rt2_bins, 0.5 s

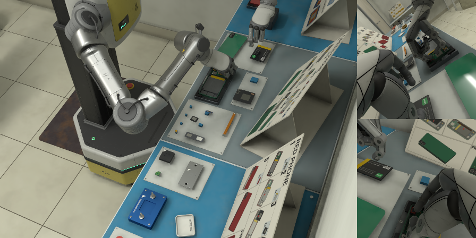R 576 -43 24, -1 40 -92, 100 -2 -3, 3, tips 18 38 122, 18 66 125, 7 47 80, -11 44 71. L 642 97 62, 0 -21 -98, 0 98 -21, 28, tips 15 -20 122, 17 -82 124, 7 -47 81, -11 -43 72. Camera 1024 -1226 1292, -31 55 -78, 91 42 -7

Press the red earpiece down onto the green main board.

0 126 130 126 85 133 128 250 128 128 128 128 127 128 128 128 128 128 128 128 128 128 128 128 128 128 186 128 128 128 128 128 128 128 128 128 128 128 128
